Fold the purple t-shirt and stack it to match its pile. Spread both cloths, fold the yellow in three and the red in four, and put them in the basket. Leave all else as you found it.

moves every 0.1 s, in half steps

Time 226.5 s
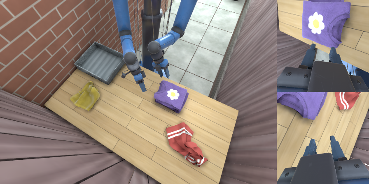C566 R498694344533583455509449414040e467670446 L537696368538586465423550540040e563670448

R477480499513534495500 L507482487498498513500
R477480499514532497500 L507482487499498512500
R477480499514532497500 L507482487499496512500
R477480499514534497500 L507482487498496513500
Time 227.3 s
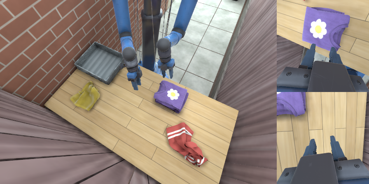C566 R489686344517590460463468413040e468668438 L540689363523591465414536537040e564670445

R478482498509534495500 L508484485498492513500
R478486496505534493500 L507486480499490512500
R478486496504534491500 L506488478501488511500
R479484495504536491500 L506490478501488511500
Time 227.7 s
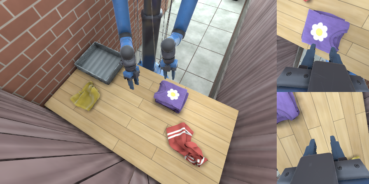C566 R483682343511592461438476426040e468667435 L542685358517593467408527529040e563669442

R479486495504536491500 L506488478499488510500
R479486495504536491500 L507488480499488510500
R478486496504536491500 L507488480499488512500
R478484496504534491500 L508488477499488512500
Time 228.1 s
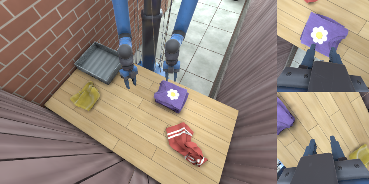C566 R478679342507592462418483445040e467667433 L543683353512594467404519520040e563668437

R479484495502534492500 L506488478501490511500
R479486495502536492500 L506488478501490511500
R478486496504536491500 L507490480499488512500
R478486498504534491500 L506488478499488512500
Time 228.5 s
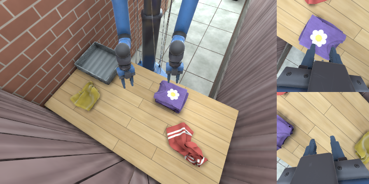C566 R473676341503593463405491469040e467666430 L545681349506595469401510512040e563667432

R478486498504534491500 L506488478499488512500
R480486497504536491500 L507488480499488512500
R479486495504536491500 L508488477499488512500
R479486495502532492500 L506488478500490509500
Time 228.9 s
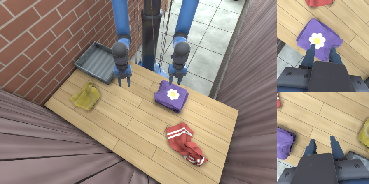C566 R469673340500594465400498495040e466664426 L546678344501595469400502503040e563665428

R488492499502520495500 L505492488500494504500
R496496500 L501498497499498503500
hold
hold
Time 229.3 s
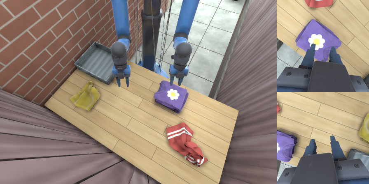C566 R468672340500594466400500501040e465664425 L547677343500595469400500501040e564664426

R464504522502508499500
R428508539502516499500
R414510547503518501500
R412510547503518501500 L498498501
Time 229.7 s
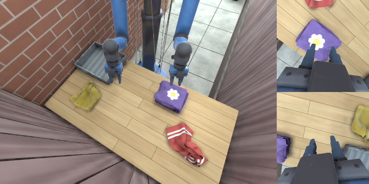C566 R453674348496594467401500512040e462666430 L547677343500595469400500501040e564665426

R414510547502518499500
R416510546502520499500
R416510546503520501500
R416508546503518501500
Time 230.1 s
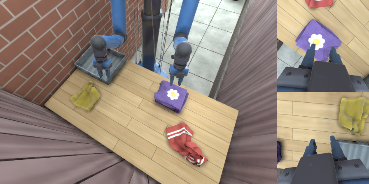C566 R434676358492595469404501527040e458668437 L547677343500595469400500501040e564664426

R416508546503518501500
R414510547503520501500
R416510546503520501500
R416508546503518501500
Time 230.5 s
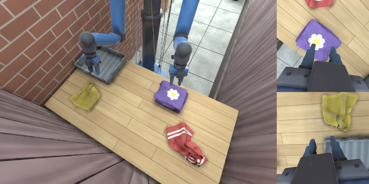C566 R415678369488595472408500540040e454669442 L547677343500595469400500501040e564664426

R416508546503518501500
R421508543503518501500
R452506528501512502500
hold
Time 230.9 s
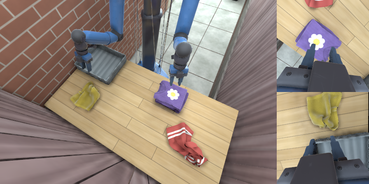C566 R402680376486596475413500549040e451669443 L547677343500595469400500501040e564664426

hold
R502498499500500500500
hold
hold
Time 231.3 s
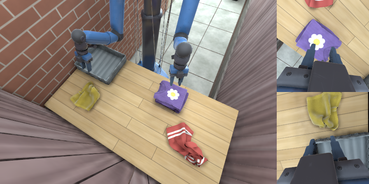C566 R402680376485596475413500549040e451669444 L547677343500595469400500501040e564664426

R468510483504508498500
R436520466506516494500
R424524459506520494500
R425526458506520494500
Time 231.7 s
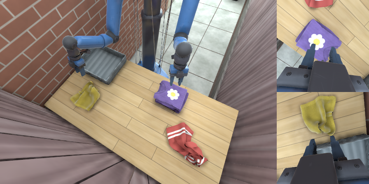C566 R391684371486597479418501558040e444665436 L547677343500595469400500501040e564664426

R426524460506520494500
R427522462504520495500
R425522463504520495500
R425524463507520496500
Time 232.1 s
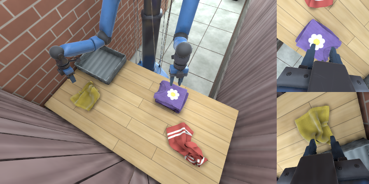C566 R375689362488598486428501569040e433658426 L547677343500595469400500501040e564664426

R426524460507520496500
R428522459506520494500
R430522463504520495500
R434520465504518495500
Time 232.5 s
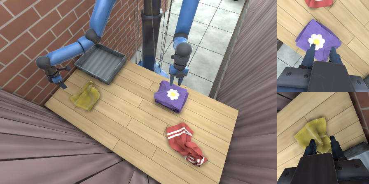C566 R357695353491599493440500580040e420645415 L547677342500595469400500501040e564664426

R455512476504512498500
hold
hold
hold
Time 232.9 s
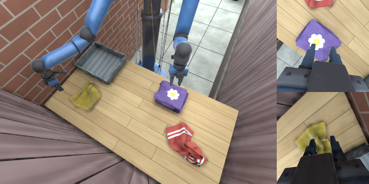C566 R353696351491599495443499582040e414638410 L547677343500595469400500501040e564664426

R500500500
hold
L500502500
R500510500e500510500 L500510500e500510500
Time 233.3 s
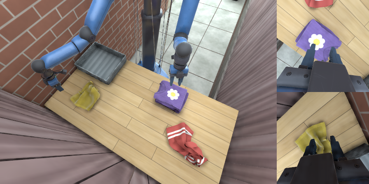C566 R353696350491599494443499582040e414638410 L547678342500595469400500501040e564665426

R501524502e500526500 L500522500e499524498
R501536502e500538500 L501536502e499536498
R500546500e500542500 L500546500e501542502
R500550500e500542500 L500550500e500544504
